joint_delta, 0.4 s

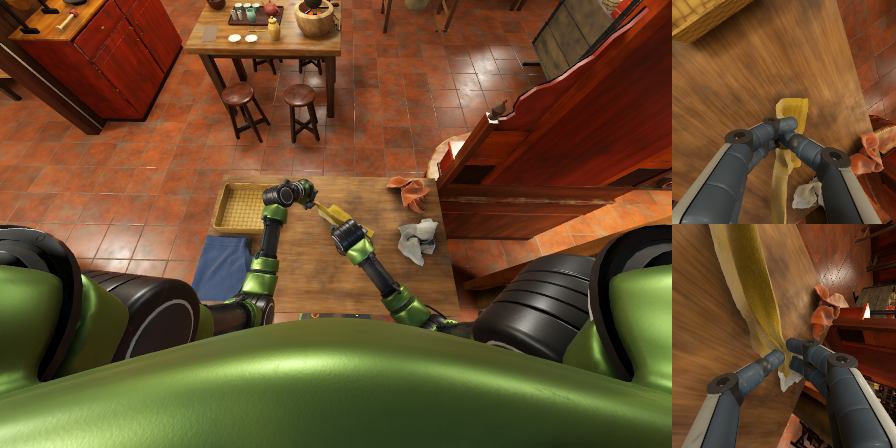R joints -38 -12 112 -3 -96 78, 409 -91 1008, 55 -42 -72, 52 -50 69, 1, tips 0 -8 144, 12 10 148, -12 11 148. L joints -6 -1 99 34 -53 136, 554 101 1008, 21 -16 -97, 74 -62 26, 0, tips 0 -1 142, 12 5 143, -12 -6 147. Torso joints 828. Base. Head 0 66. Camera 92 0 1811, 41 0 -91, 0 -100 0

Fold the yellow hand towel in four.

R438490448542546557499t500530481i500471484m500471484 L544438489565531400501t500474481i500517489m500530482 B500500500 E501500
